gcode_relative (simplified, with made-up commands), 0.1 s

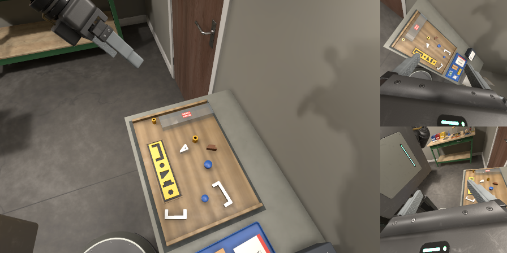R 374 -42 466, -51 79 -34, 85 52 -5, 110. L 321 442 516, 57 -4 -82, 50 -78 39, 110. Camera 395 80 799, 11 52 -85, 99 -15 4

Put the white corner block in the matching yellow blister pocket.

T2 G91 G1 X2.7 Y2.3 Z-3.9 A-0.7 B-0.4 C0.0 S110.0
